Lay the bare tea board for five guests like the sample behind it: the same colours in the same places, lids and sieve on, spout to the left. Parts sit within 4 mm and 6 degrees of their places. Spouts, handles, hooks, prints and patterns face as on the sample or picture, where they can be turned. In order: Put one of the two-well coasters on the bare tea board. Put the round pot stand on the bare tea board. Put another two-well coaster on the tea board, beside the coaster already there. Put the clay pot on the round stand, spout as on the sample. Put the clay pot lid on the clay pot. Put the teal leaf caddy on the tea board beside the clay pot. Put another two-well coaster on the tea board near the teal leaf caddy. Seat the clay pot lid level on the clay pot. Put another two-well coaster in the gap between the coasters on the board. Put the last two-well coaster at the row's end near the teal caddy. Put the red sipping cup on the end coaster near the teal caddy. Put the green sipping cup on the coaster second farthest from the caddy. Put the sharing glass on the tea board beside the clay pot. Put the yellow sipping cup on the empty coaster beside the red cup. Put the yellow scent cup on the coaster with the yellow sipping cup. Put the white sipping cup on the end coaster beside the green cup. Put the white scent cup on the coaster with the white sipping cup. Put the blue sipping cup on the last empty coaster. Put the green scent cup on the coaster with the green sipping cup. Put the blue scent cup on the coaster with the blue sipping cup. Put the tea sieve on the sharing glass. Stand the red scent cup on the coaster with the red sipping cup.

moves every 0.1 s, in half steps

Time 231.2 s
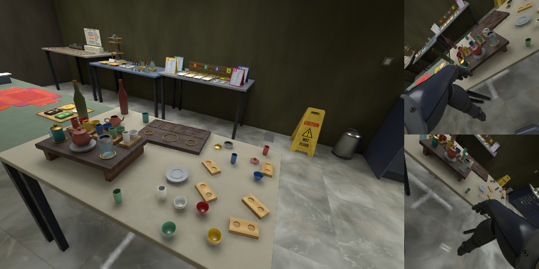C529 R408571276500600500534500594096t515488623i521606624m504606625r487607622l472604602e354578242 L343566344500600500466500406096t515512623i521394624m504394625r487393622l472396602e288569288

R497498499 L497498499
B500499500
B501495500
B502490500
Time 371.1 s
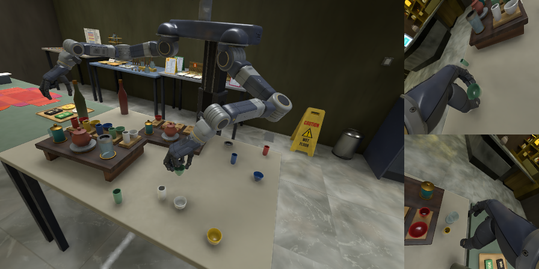C529 R332579467500600500434500425069t515504625i524589626m507589625r490540566l479539560e382538556 L487608382500600499598500519037t515480624i524429625m506428625r490458556l478458551e581558425

R486566465501514502500 L506490597502538499500e520498518
R486566465501514502500 L506492597500538500500e519496516
R486564465498514501500 L506492597500538500500e514498514
R487562467498514501500 L506492597502538499500e511498511
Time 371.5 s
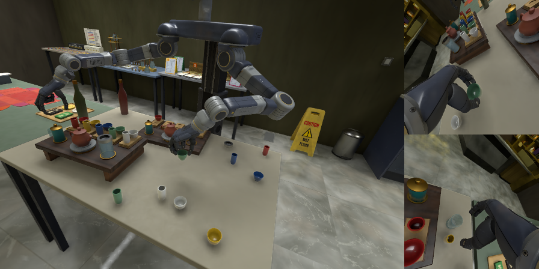C529 R328596457501600500425501433069t515504625i524589626m507589625r490540566l479539560e381543546 L488606406500600499599500486037t515480624i524429625m506428625r490458556l478458551e585558429

R488560470501512502500 L508492596502538499500e509496507
R490552474501510502500 L508492596502538499500e506496504
R492542480498508501500 L505494595502538499500e501498497
R495532487498506501500 L505496595501538502500e499498496
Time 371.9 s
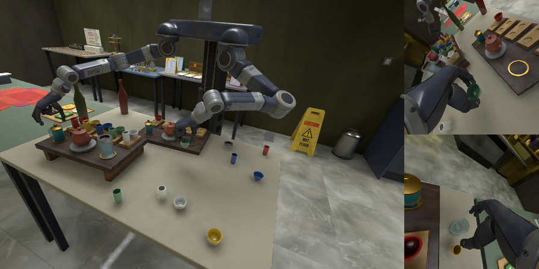C529 R325607451500600501421501439069t515504625i524589626m507589625r490540566l479539560e382547537 L490604424500600499592499462037t515480624i524429625m506428625r490458556l478458551e587557431

R498524494 L506496597501536502500
R499512498 L508496596502536499500
L506496597502538499500
L505498595500538500500
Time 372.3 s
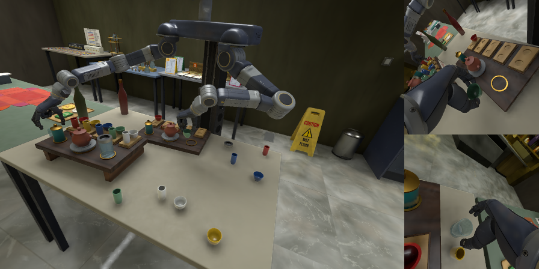C529 R325612450500600500420500441069t515504625i524589626m507589625r490540566l479539560e383549534 L491604448500600500575500434037t515480624i524429625m506428625r490458556l478458551e585557428

L505500595500536500500
L508502596502536499500
L508504596502536499500
L506506597500536500500
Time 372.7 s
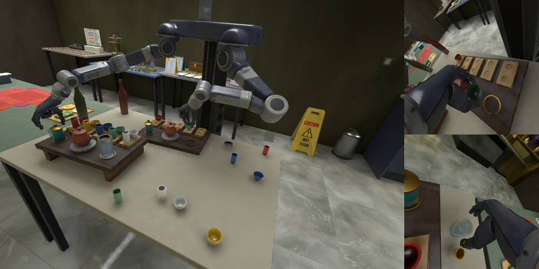C529 R325612450500600500420500441069t515504625i524589626m507589625r490540566l479539560e383549534 L492604469500600500554500416037t515480624i524429625m506428625r490458556l478458551e576560422

L506508597500538500500
L507514594500538500500
L507520590501536502500
L506528580503532501500
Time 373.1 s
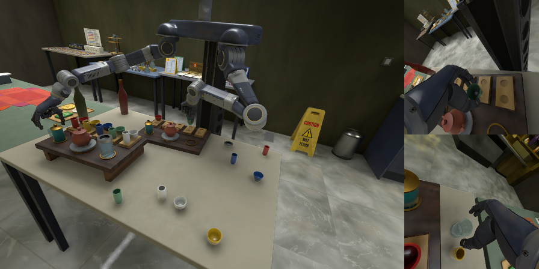C529 R324612450500600500420500441069t515504625i524589626m507589625r490540566l479539560e383549534 L493608490500600499527499404037t515480624i524429625m506428625r490458556l478458551e557569418

L506536564502528499500
L505538541500520500500e463526515
L504534520501512502500e487512510
L503520507501506502500
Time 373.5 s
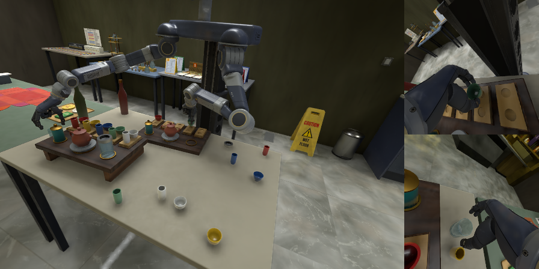C529 R324612450500600500420500441069t515504625i524589626m507589625r490540566l479539560e383549535 L493616499500600500512500401037t515480624i524429625m506428625r490458556l478458551e548575421

hold
L502500499
hold
hold
hold
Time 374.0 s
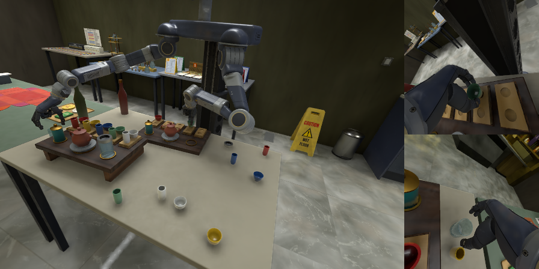C529 R324612450500600500420500441069t515504625i524589626m507589625r490540566l479539560e383549534 L493617500500600500511500401037t515480624i524429625m506428625r490458556l478458551e548575421

R503520501t500507500i499493500m500492501 L502500499
R500540500t500510500i499489500m500488501 L503502497503500501500
R500536500t500510500i500489500m500488500 L503506497
R500518500t500510500i500490500m500494500 L502510499
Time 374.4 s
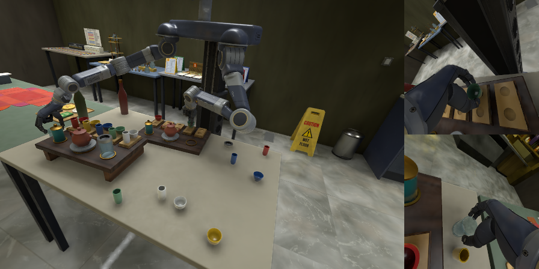C529 R324619450500600500420500441048t515514625i524577626m507577626r490540566l479539560e384552533 L493618499499600501511501401037t515480624i524429625m506428625r490458556l478458551e549574420

R503506501t500508500i500494500m500494500 L503510501
Rt500499500i500499500m500499500 L503508503
Rt500504499i500496499m500497499r500500499l500500499 L503506501
R503500501t501510498i499494499m500495498r500500497l500500497 Li499507499m501507499r500499500
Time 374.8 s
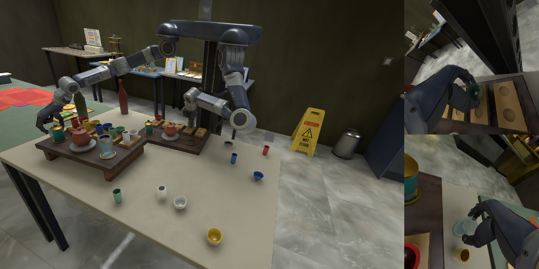C529 R324619450500600500420500441045t515515625i524575626m507575625r490540565l479539559e384552532 L493619499499600501511501401037t515480624i524429625m506428625r490458556l478458551e549574420

Rt501514498i499493499m499494498
Rr500500497l501500497
R503494501t501515497i499491498m500492498r500500497 Lt500489498i499506499m500506499
R503468501501496502500t501515498l501501498e491482506 Lt500496500i500502500m500502500
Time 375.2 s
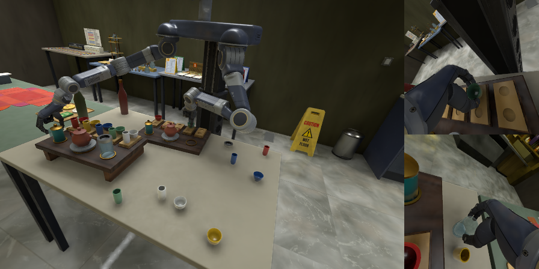C529 R324618450500600500420500440043t515516624i524574625m506574625r490540561l479539555e384552533 L493619499499600501511501401037t514480624i524429625m507428626r490457556l478458551e549574420

R502438499501492502500r500500497l500501498e485466512 Lt500501500i500499500m500499500
R503410501500482500500 Lt500502500i500498500m500498500
R503392501500474500500i499492499r500501497l500500498 L503500501t500503500i500497500m500497500
R503386501500470500500 L503496501t500504500i500496500m500496500
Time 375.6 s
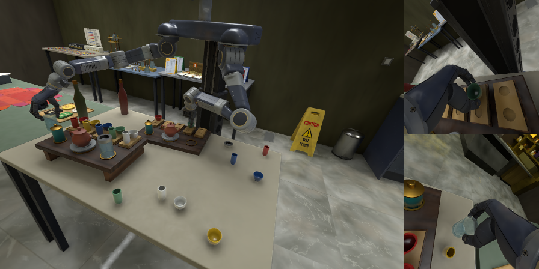C529 R324598450499600500430500429043t515516624i524574625m506573625r491541558l479540553e381544537 L493619499499600501511501401043t514483624i524426626m507425626r490457556l478458551e549574420

R504388500500470500500l500501498 L503490501t500510500i500488500m500489500r500502503l501502503
R515390500499470498500r499501499e488452507 L504474494500496500500t501508500r500502507l501503504
R533398502499472498500e491456514 L506462483499490498500r500500505l500501503
R564420505500472500500e496472527 L509464451497480499500r500500503l500501502
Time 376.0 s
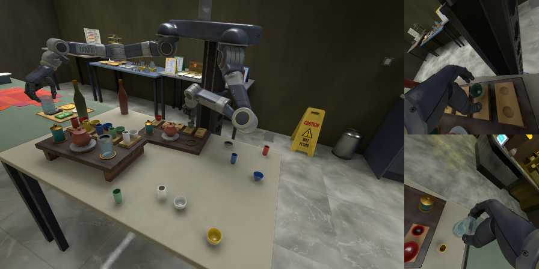C529 R327578450500600500445500416043t515516624i524574625m506573625r490542557l478541552e379535540 L494614497500600501514501401061t515491624i524415626m507415626r490459561l478460554e550573419

R590446505500470500500m500493499r500501499l500501499e501490536 L514472421497470499500m499500500r500500502l500500502
R605470506500470500500e504502537 L519482407500466500500r500500502
R612486507500470500500e506508538 L519492402500464500500r500500502l501500502
R614496507499472498500 L519496400500464500500r500500502
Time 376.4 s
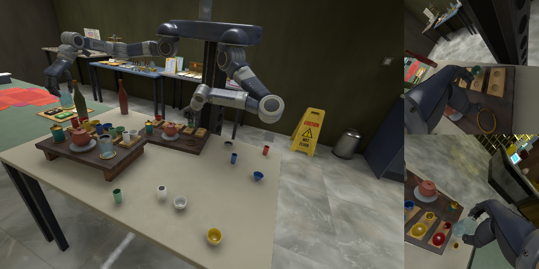C529 R352570452499600500469499405043t515516624i524574625m506574626r490543556l478542551e380534550 L497610475500600501542500409062t515492624i524415626m506415626r490459564l478460557e572558418

R612502507501472497500 L517498401500464500500l500500502e590446542
R612504507501470497500 L515502402497464499500r500501501l500500502
R612504507499470498500 L515504402497466499500r500501501
R612504507500470500500e504508511 L517504401500466500500
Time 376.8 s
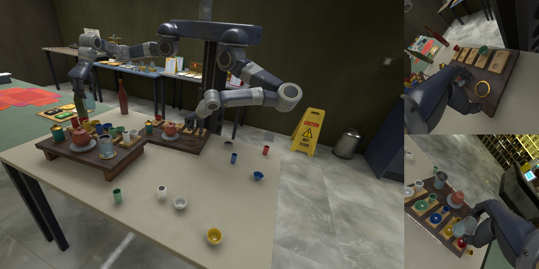C529 R377571453499600500491500400043t515516624i524574625m506574626r490543556l478542551e382538554 L501610453500600500565500424062t515492624i524415626m506415626r490460566l478461559e589548427

R610502506500472500500 L517504401500464500500
R610502506499472498500 L518506403498464501500
R611502508501470497500 L518506403498466501500
R611502508502470499500e496504484 L515506402500466500500
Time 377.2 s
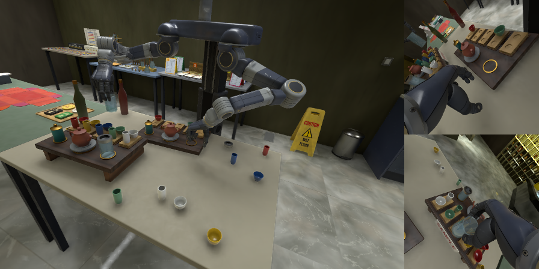C529 R401571454499600500513500401043t515516624i524574625m506574626r490543556l478542551e382540554 L504611430500600500583500444062t515492624i524415626m506415626r490460566l478461559e596546435

R611504508500470500500e496500478 L515508402499464498500
R611504508499470498500e495502472 L516508404499464498500
R611504508499472498500e495502461 L518508403498466501500
R611506508500472500500 L516508404498466501500
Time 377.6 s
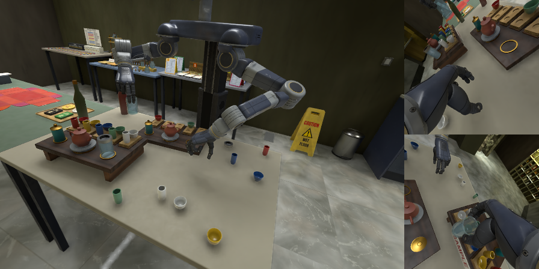C529 R426573456499600500535500406043t515516624i524574625m506574626r490543556l478542551e381540548 L508613408500600500595500469062t515492624i524415626m506415626r490460566l478461559e596547436

R611508508500470500500 L516506404500464500500
R609510509499470498500 L516506404500464500500e490502485
R608512507499472498500 L516508404497464499500e485500478
R608516507500472500500 L516508404497464499500e482504477
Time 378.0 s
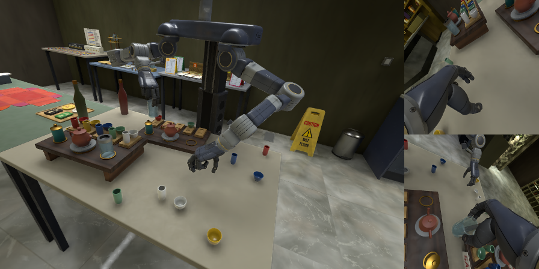C529 R447575457500600499553500415043t515516624i524574625m506574626r490543556l478542551e380541534 L511615389500600501600500493062t515492624i524415626m506415626r490460566l478461559e593548433

R609522509500470500500 L514508404498466501500e479504474
R607526510499470498500 L516508404498466501500e478502470
R604532508499470498500 L516508404498464501500e475502469
R600540508500472500500 L514506404497464499500
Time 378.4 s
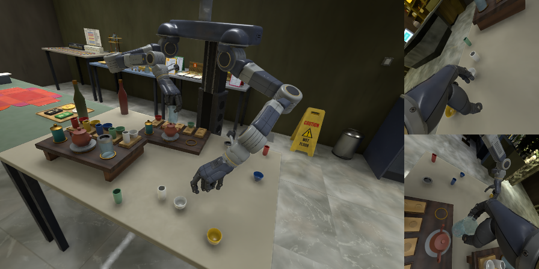C529 R474582458500600500573500432043t515516624i524574625m506574626r490543556l478542551e385544514 L515617364500600501597500523062t515492624i524415626m506415626r490460566l478461559e588549426

R596548509500472500500 L514506404499466498500
R587560509499470498500 L516508404500466500500
R576570509499470498500e544532453 L515510408498464501500
R557576508499474498500e535528469 L513510418497468499500
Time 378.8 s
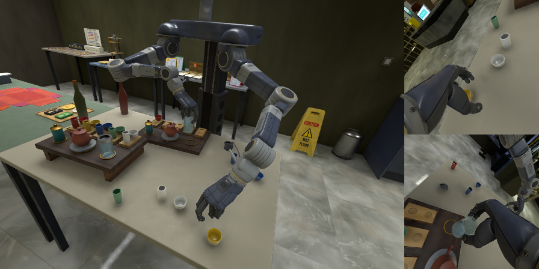C529 R492597460500600500586500450043t515516624i524574625m506574626r490543556l478542551e395551499 L518620342500600501588500548062t515492624i524415626m506415626r490460566l478461559e580550418

R536576505497478499500 L511508429497474499500
R519564503497484499500 L507510446497482499500
R506546504500490500500 L504512466497488499500
R499524503 L502506484
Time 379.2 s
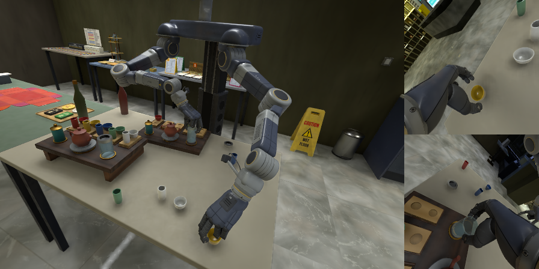C529 R496610460500600500591500459043t515516624i524574626m506574626r490543556l478542551e399556497 L520622331500600500581500559062t515492624i524415626m506415626r490460566l478461559e572550413

hold
L500498504500500500500
hold
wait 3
R497500503 L498496505
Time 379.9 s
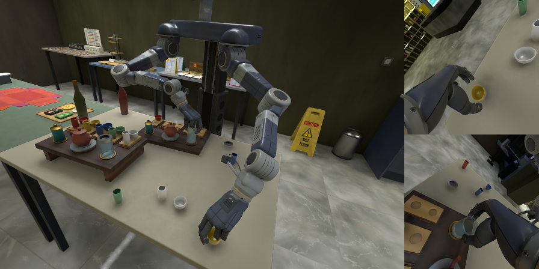C529 R496610460500600500591500459043t515516624i524574626m506574626r490543556l478542551e399557498 L520623331500600501581500559062t515492624i524415626m506415626r490460566l478461559e571550413

hold
L499496503
R500498504
hold
R501500504 L500506504t500492500i500507500m500508500e494498496
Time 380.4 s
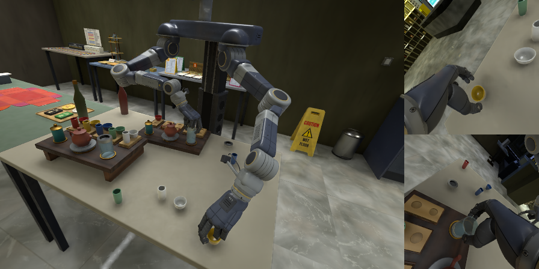C529 R496610460500600500591500459043t515516624i524574626m506574626r490543556l478542551e399556498 L519622331500600500581500559062t515492624i524415626m506415626r490460566l478461559e571550413

R503502503498500501500 L500524504t500488500i500511500m500512500e488508496
R503506503496500501500 L501532504t500488500i500512500m500512500e484518498
R501510504 L499526503t500490500m500506500e485516500
R500510504 L499512503t500502500i500506500
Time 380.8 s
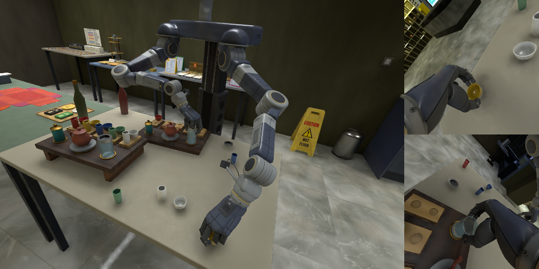C529 R496611460499600498591500459043t515516624i524574626m506574626r490543556l478542551e400558498 L519628331500600500581500559039t515481625i524427626m506427626r490460566l478461559e569552412

R499510503 Lt500498499i500502499m500503499
R500508500 Lt500492498i499504499m500505498r500499498l501500498
Lt501485497i499505499m500507498r500500497
Lr500500497l501500497
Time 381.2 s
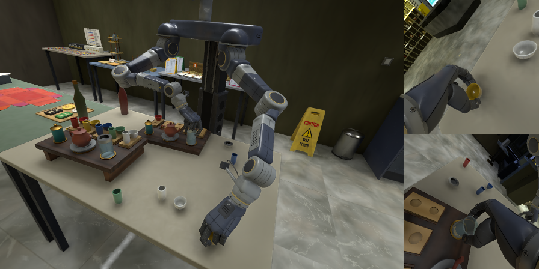C529 R496613460499600498591500459043t515516624i524574625m506574626r490543556l478542551e400558499 L519629331500600500581500559037t515481624i524429625m506428625r490460564l479460558e569553412

Lt501485498i499506499m500507499r500500497
Lt501486498m500508498r500500497l500500498
Rt500509499i500495499m500496499 L498488507500502500500r500500497l500500498
Rt500501500i500499500m500499500 L494468517500504500500r500500497l500499498
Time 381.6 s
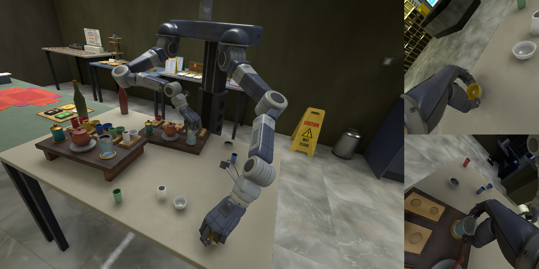C529 R496613460499600498591500459043t515516624i524574625m506574626r490543556l478542551e400558499 L519628332500600501581500558037t515480624i523429625m506428625r490460561l479460555e569553413

Rt500499500i500501500m500501500 L488450539500510500500
R500498504t500498500i500503500m500503500 L478448569498520501500r500499497l500499498
R500484504500502500500t500497500i500504500m500504500 L471456591500526500500e550478528
R500460504502506499500t500494500i500508500m500509500r500499502l500499501 L469462596500528500500e543480526
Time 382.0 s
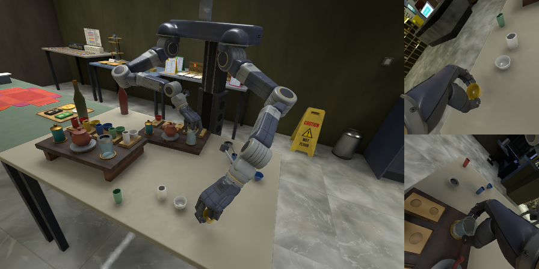C529 R496613460499600499591500459048t515513625i524576626m506576626r490543556l478542551e400558499 L516619342500600500587501549037t515480624i523429625m506428625r490459558l478459553e580548418

R482442503501514497500t500497500m500507500r500499504l500498504 L467466597500528500500r500499499l500499498e536484525
R442440501502526499500i500504500l501497504 L466470599500528500500e530486522
R411446503500532500500t500501500r500499506l501499505 L466470599502528499500e528486521
R397458506500534500500 L465472602502528499500r499498499e522488517
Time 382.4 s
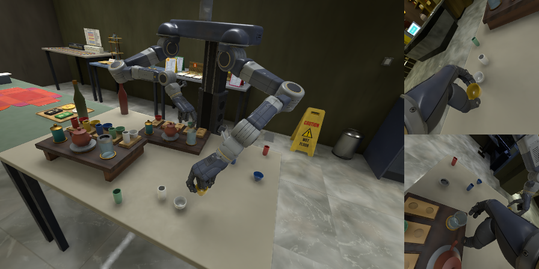C529 R485599460500600499582500443058t515510625i524583626m506583626r490541561l479539555e392553507 L508612366500600500596500527037t515480624i523429625m506428625r490458556l478458551e588545423

R393470506500536500500r500499505l500500503 L467472601500528500500e519488516
R394480505500536500500m500499500r500500502 L468474599501526502500e513490512
R396484504501534502500r500500502l500500502 L468476599503526501500e509488505
R396484502501534502500 L468478599502528499500
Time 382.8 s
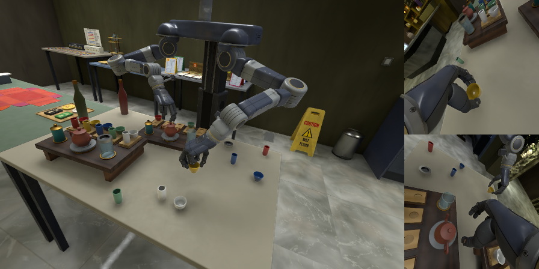C529 R461594461500600499564499423058t515510625i524583626m506583626r490540565l478539559e383549530 L500606388500600500600500507037t515480624i523429625m506428625r490457556l478458550e591542427

R394484503500536500500l501500501e489474592 L468478599500528500500
R394484503500536500500 L466478599500528500500
R392484504501534502500 L466478599502528499500
R393484506501534502500 L466478599502526499500e487490479
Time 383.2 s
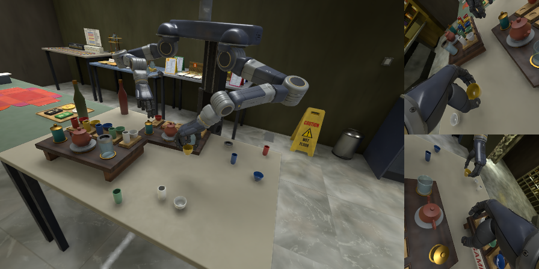C529 R437591461500600499541499409058t515510625i524583626m506583626r490540566l479539560e382544549 L493602410500600500599500485037t515480624i523429625m506428625r490457556l478458550e591540425

R394484503500536500500 L468478599501526502500e482486475
R394484503500536500500 L469480600501528502500
R394484503500534500500 L467482601500528500500
R396484502501534502500e506484532 L466482599500528500500
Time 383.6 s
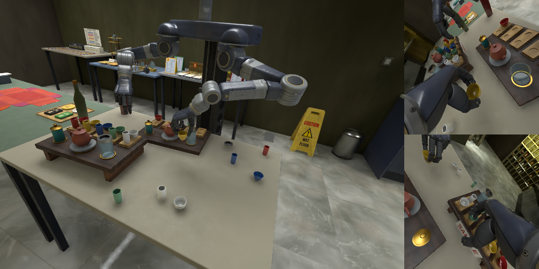C529 R413587462500600499515499401058t515510625i524583626m506583626r490540566l479539560e385541562 L485597432500600499594500465037t515480624i523429625m506428625r490457556l478458550e585538419

R396486502501534502500e503482525 L468482599502526499500
R394490503500536500500e504488520 L469486600502526499500
R394492503500536500500 L467488601501528502500
R394494503501534502500 L467488601501528502500
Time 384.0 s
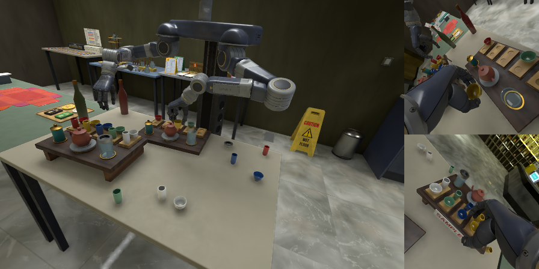C529 R390585462501600500487500401058t515510625i524583626m506583626r490540566l479539560e386538566 L478594454500600500584500446037t515480624i523429625m506428625r490457556l478458550e569541408

R394498503501534502500 L467492601500526500500t500486497i500506499
R394504505500536500500e496498491 L469496600500526500500
R396510504498536501500e496498489 L469498600501528502500
R398518504499536503500e493502483 L469504600501528502500
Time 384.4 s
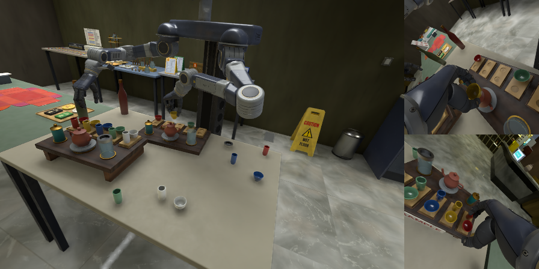C529 R365586463501600500461500408058t515510625i524583626m506583626r490540566l479539560e385538565 L470593476500600500571500430037t515480624i524429625m506428625r490457556l478458550e542548401

R400528503501534502500e492508475 L469510600500528500500
R404538501501534502500e493514471 L470518600500528500500
R413550502499536503500e494518468 L471530595501528502500
R425568501499536503500 L472546588501526502500
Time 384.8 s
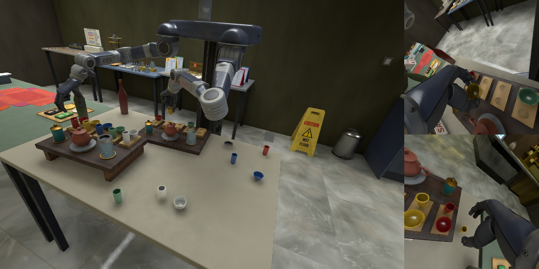C529 R343595463500600500438500422058t515510625i524583626m506583626r490540566l479539560e383540559 L463598497501600499554499416037t515480624i524429625m506428625r490457556l478458550e512554408

R444578500501534502500 L479558573501526502500
R466582501501530502500 L488566552501524502500e457520534
R485572500501524502500 L493564531503520501500e478514521
R496556500499516503500 L497554514503512501500e494514513
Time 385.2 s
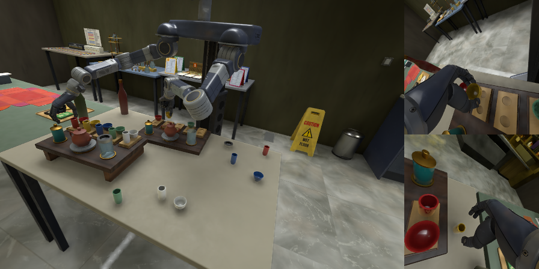C529 R334612464500600500422501438058t515510625i524583626m506583626r490540566l479539560e384549552 L458612510501600500539499408037t515480624i524429625m506428625r490457556l478458550e501559416

R502536499499508503500 L501536504501506502500
R502516499 L503516501
hold
R504498500500500500500
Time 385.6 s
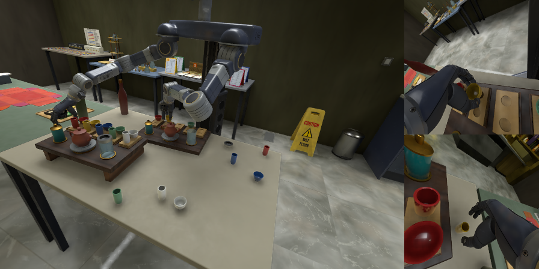C529 R333617463500600500419500441058t515510625i524583626m506583626r490540566l479539560e385551551 L458617510500600500536500407037t515480624i524429625m506428625r490457556l478458550e501561417

hold
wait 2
R504496499 L506500498
hold
R504496500
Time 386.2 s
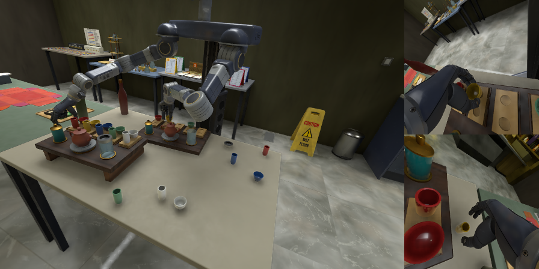C529 R334617463500600500419500441058t515510625i524583626m506583626r490540566l479539560e385551551 L459617510500600500536500407037t515480624i524429625m506428625r490457556l478458550e502561417

hold
hold
R502504499t500503500i500497500m500496500 L504502499
R500512500t500511500i500488500m500487500 L504504499501500502500
R502522499t500512500m500487500 L502508499
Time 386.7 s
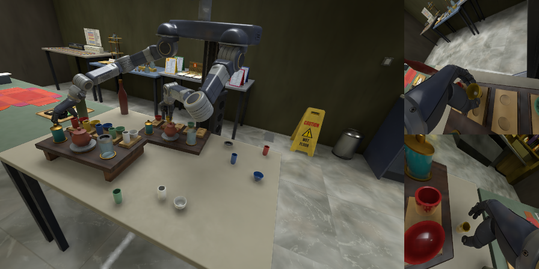C529 R333618463500600500419500441049t515514625i524579626m506577626r490540566l479539560e386552550 L459617510499600500536500407037t515480624i524429625m506428625r490457556l478458550e502561416

R502530499t500511500i500487500m500487500 L502510499t502486498
R502526499t500511500i500488500m500493500 L502510499
R503516501t500511500i500493500m500493500 L503508501
Rt500505499i499495499m500495499
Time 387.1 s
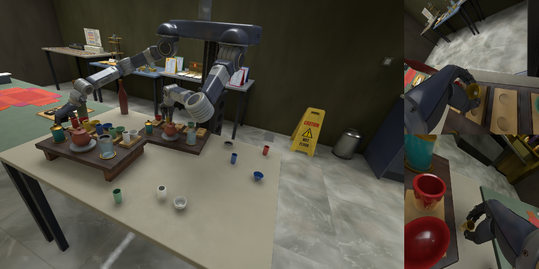C529 R333624463500600500419500441023t515527625i524564626m506565626r490540566l479539560e387555549 L459620510499600500536501407037t516480624i524429625m506428625r490457556l478458550e503562417

hold
Rt501508497i499494498m500494497r500500498l500500498
Rt502515496i499493498m499493497r500500497
Rr500500497l501500497
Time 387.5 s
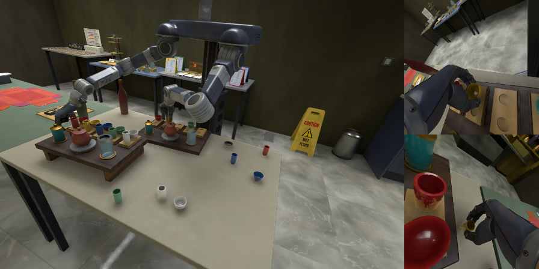C529 R333624463500600500419500441021t515527624i524563625m506563625r490540564l479539558e387555549 L459620510499600500536501407037t516480624i524429625m506428625r490457556l478458550e503562417

Rr500500497
R503496501t501514496r500500497l501500498 Lt500489498i499505499m500506498
R503476501500496500500r500500497l500500498e493482503 Lt500496500i500502500m500502500
R503450501500490500500e487468510 Lt500501500i500499500m500499500
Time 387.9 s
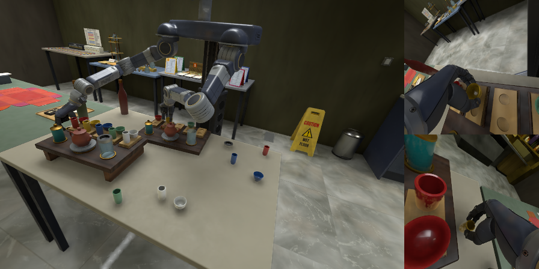C529 R333622463500600500420500440021t515527624i524563625m506563626r490540561l479540555e386554550 L459620510499600500536501407037t516480625i524429625m506428626r490457556l478458550e503562417

R504428500500480500500i499493498r500500497l500500498 Lt500502500i500498500m500498500
R509418501500470500500 Lt500503500i500496500m500497500
R512414504500464500500r500501497l500501498 L503496501t500504500i500496500m500496500
R519414503500464500500e492460523 L503490501t500510500i500488500m500489500r500502504l500502504
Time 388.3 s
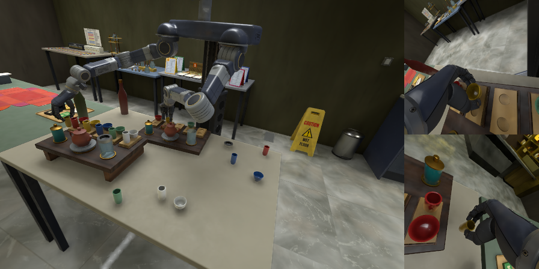C529 R334608463500600500431500427021t515527624i524563625m506563626r491540558l479540553e384545555 L459620510499600500536501407043t516483625i524425625m506425626r490457556l478458550e503562417

R528418506500464500500e494462524 L502470499500496500500t500508500l500501503
R537424511500464500500r499501499l500501499e499470526 L502448495499488498500r500502506l501502505
R548432513500466500500e505480528 L509432473499476498500l501501503
R558440516500466500500e507486528 L516426447500468500500r500500504
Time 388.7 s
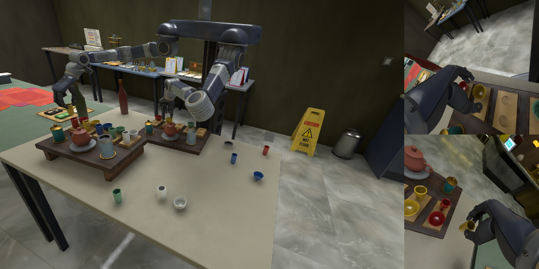C529 R342589466499600500457500410021t515527624i524563625m506563626r490542556l478541551e384538561 L459609507500600500545500411062t516492625i524415625m506415626r490459562l478461556e504559414

R567452519500464500500r500502499e508486531 L521438423500464500500r500500502l500500502
R575464520499464498500 L523454411500462500500r500500502
R578474523501464497500 L523470405500462500500r500500502l500500502
R580484524502466499500 L524482402499462498500t499500500
